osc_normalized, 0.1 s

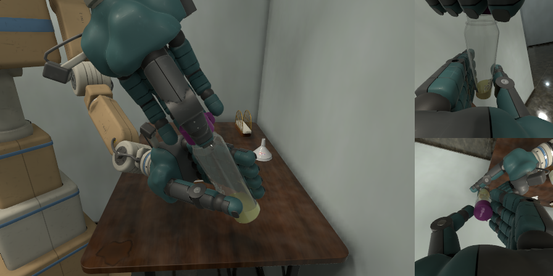R 727 105 339, 29 41 -86, -84 55 -2, 35, tips 0 -35 179, 43 26 184, 14 26 184, -14 26 184, -43 26 184. L 765 157 218, 99 7 12, 12 -92 -38, 41, tips 0 33 195, 43 -33 198, 14 -33 198, -14 -33 198, -43 -33 198. Camera 963 -137 459, -60 70 -40, 75 66 2

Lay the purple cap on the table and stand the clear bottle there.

[-0.002, 0.001, 0.004, -0.083, -0.124, 0.259, 0.74, 0.000, 0.000, 0.000, 0.000, 0.000, 0.000, 0.000, 0.000, 0.000, 0.000, 0.000, 0.000, 0.000, 0.000, 0.000, 0.000, 0.000, 0.000, 0.000, 0.000, 0.000, 0.66, 0.000, 0.000, 0.000, 0.000, 0.000, 0.000, 0.000, 0.000, 0.000, 0.000, 0.000, 0.000, 0.000, 0.000, 0.000]
